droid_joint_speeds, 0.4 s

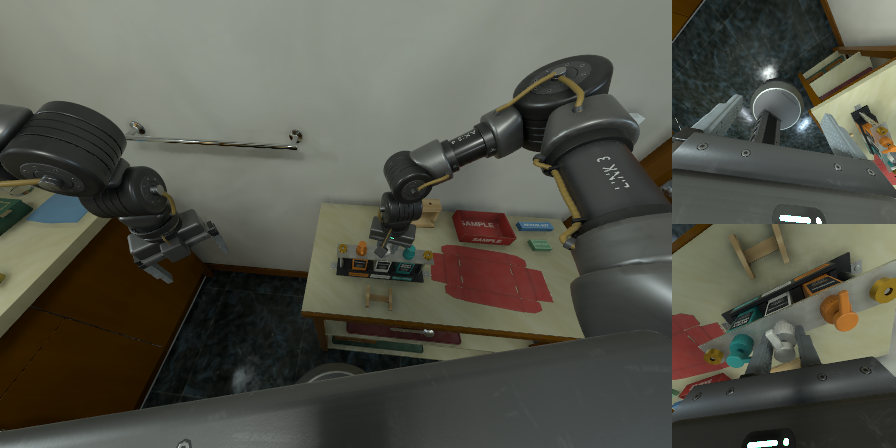R joints 101 23 -127 117 -59 -11 -157, 462 -207 965, 10 -5 -99, 41 91 -1, 31. L joints 117 40 -117 134 -69 9 -150, 401 260 1103, 0 0 -100, 47 -88 0, 110. Torso joints 849. Camera 125 -10 1539, 61 -8 -79, -13 -99 0

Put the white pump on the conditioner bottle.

[-0.07, 0.00, -0.02, -0.05, 0.03, -0.04, -0.04, 0.83, 0.00, 0.00, 0.00, 0.00, 0.00, 0.00, 0.00, 0.00, 0.000]
